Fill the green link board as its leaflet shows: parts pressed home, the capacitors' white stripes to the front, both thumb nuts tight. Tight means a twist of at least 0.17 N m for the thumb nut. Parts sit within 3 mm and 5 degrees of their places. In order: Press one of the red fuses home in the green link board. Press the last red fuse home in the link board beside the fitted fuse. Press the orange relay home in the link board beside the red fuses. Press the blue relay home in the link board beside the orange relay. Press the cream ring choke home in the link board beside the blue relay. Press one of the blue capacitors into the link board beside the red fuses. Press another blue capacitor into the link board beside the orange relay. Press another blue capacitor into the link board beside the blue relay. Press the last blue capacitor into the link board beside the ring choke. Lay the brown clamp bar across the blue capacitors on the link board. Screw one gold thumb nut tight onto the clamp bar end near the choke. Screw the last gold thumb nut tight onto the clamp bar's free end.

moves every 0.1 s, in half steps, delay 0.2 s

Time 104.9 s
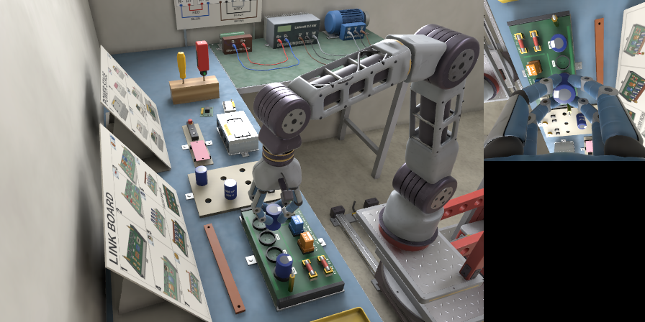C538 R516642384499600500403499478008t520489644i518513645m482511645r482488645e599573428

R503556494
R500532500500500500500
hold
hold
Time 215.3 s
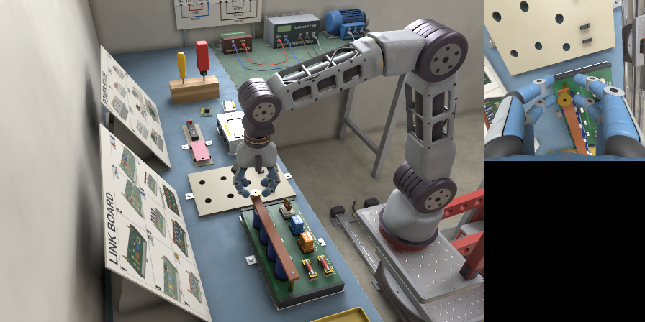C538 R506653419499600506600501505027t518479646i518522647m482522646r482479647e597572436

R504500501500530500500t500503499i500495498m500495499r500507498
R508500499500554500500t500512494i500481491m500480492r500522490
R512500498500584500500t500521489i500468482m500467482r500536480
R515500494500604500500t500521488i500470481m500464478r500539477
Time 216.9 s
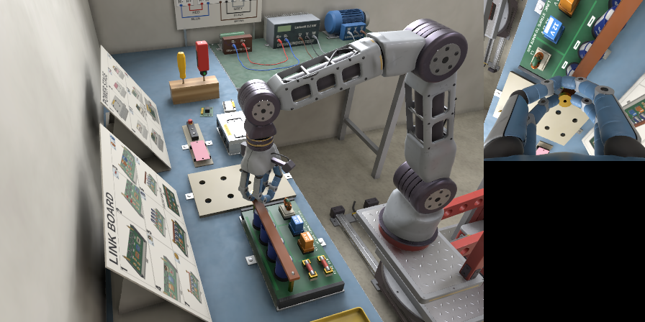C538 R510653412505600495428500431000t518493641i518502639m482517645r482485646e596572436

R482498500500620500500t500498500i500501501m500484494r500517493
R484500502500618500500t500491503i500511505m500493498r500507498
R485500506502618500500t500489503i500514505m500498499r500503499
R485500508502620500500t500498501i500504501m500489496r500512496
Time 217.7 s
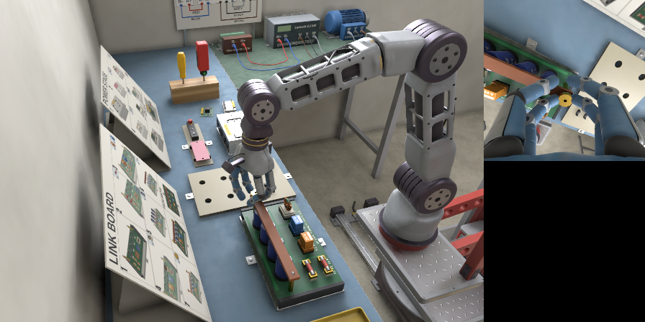C538 R503653412494600495438501578002t518489642i518507641m482518646r482484646e596572436

R502498518502620500500t500508496i500489495m500470485r500531484
R506498517500618500500t500501499i500498499m500479491r500522490
R508498515500618500500t500494502i500506503m500488496r500513495
R510500513500616500500t500488504i500515506m500498499r500504499
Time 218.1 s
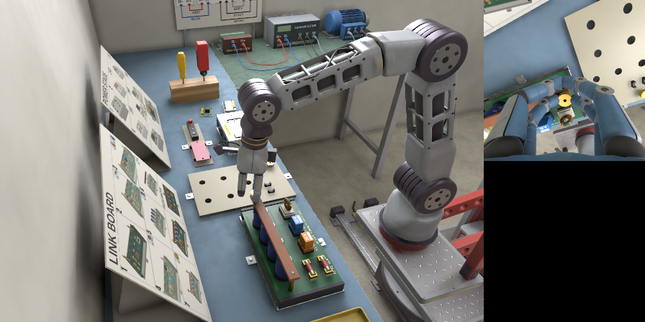C538 R502653416492600500516501599000t518492641i518503639m482517646r482484646e597572436

R511500510502600498500t500490503m500498499
R511500506500576498500t500507497i500492496m500479491r500522490
R506500503500544500500t500524488i500469481m500462479r500539477
R501500504t500529483i500462473m500456470r500546468
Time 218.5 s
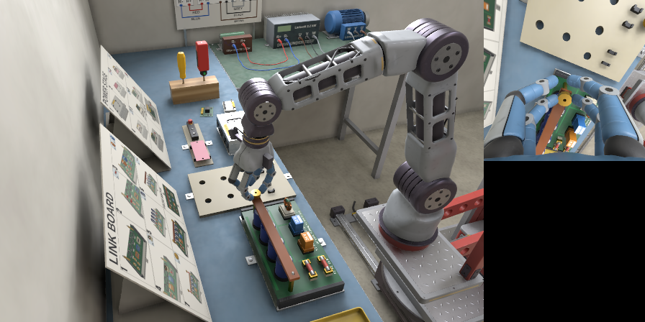C538 R504653418495600506584501554018t518482645i518515645m482518646r482482647e597572436

Rt500519488i500474481
Rt500513492i500482488m500464478r500539476
Rt500507496i500490494m500472485r500531483
Rt500500499i500499500m500480492r500523490
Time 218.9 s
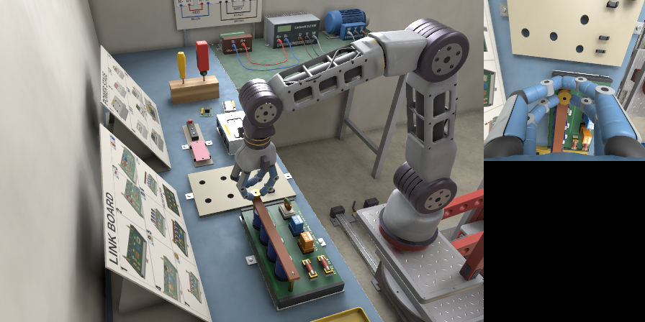C538 R505653418496600506591501542000t518492641i518502638m482516645r482484646e597572436

Rt500498501i500502502m500484494r500519492
Rt500493502i500509504m500490496r500512495
R497500506502496500500t500486504i500519506m500501499r500500499
R497500504500494500500t500484504i500522506m500507500r500494500
R497500504500486500500t500490503i500515504m500507501r500494500
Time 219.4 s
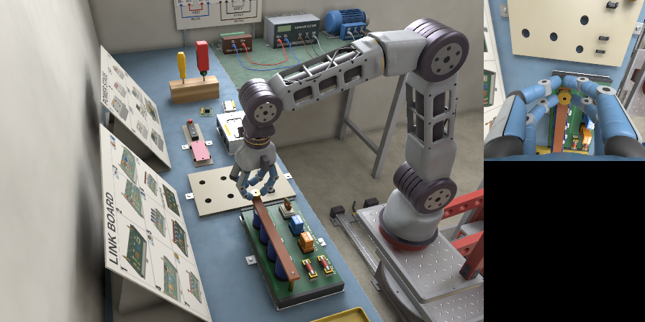C538 R505653418496600506591501542006t518487642i518508642m482517646r482483646e597572436

R496500499500466500500m500506502r500495501
R493498495500440500500t500500501i500501500m500502501r500498500
R489496490500412500500
R489496489500394500500t500501501i500499500
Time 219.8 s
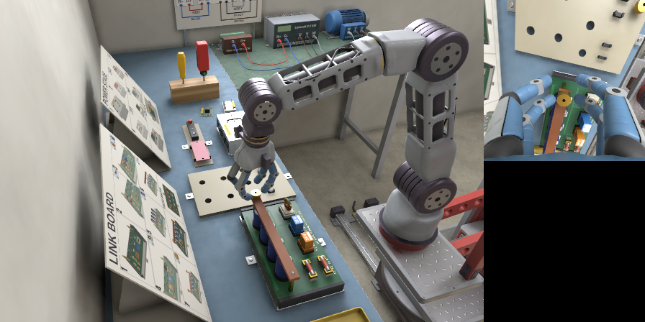C538 R504653418495600505578501562036t518474646i518526647m482524647r482476647e597572436

R492498485500384500500t500501500
R496500483500382500500t500501500
R498500482500382500500t500501500i500499500
R502500482500382500500
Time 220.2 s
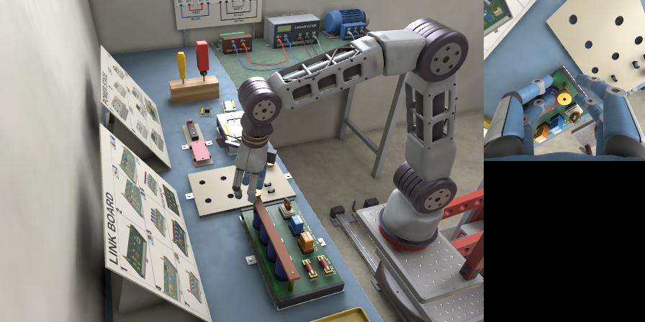C538 R502652416492600501523501597034t518475647i518525647m482524647r482476646e597572436

R506500485498382500500t500501500i500499500
R510500485498382500500
R511500489500382500500
R513500490500382500500
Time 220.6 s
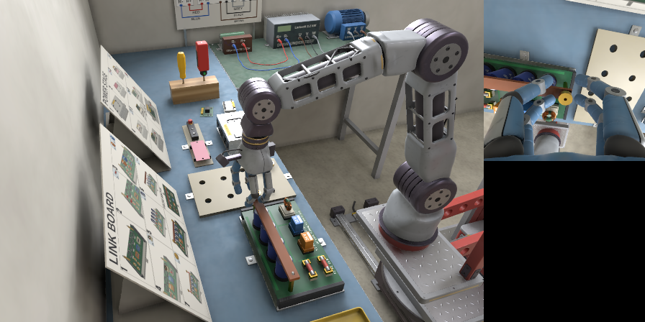C538 R503652412494600495444500583032t518476647i518524647m482524647r482476646e597572436

R515500494500382500500
R517500496498382500500
R518500500498382500500
R518500504500382500500
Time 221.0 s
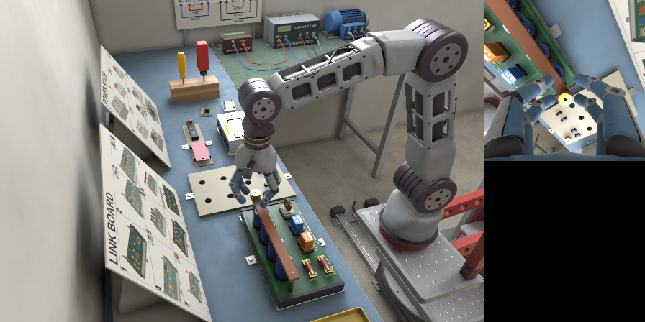C538 R506652410498600493401500516032t518476647i518524647m482524647r482476646e597572436

R515500508500382500500
R513500510500382500500
R510500513500382500500
R508500513500382500500
